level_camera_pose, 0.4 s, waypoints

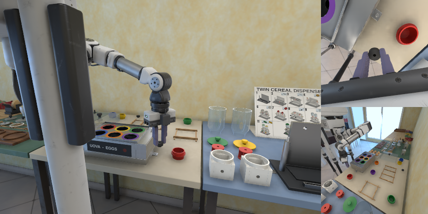R 0 271 576, 0 100 0, 85 0 53, 25. Base. Camera 370, 0 23 97, 100 -1 0
R500568394500600500585500553025 B500500500

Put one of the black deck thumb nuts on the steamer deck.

R494557414499600500564501577000
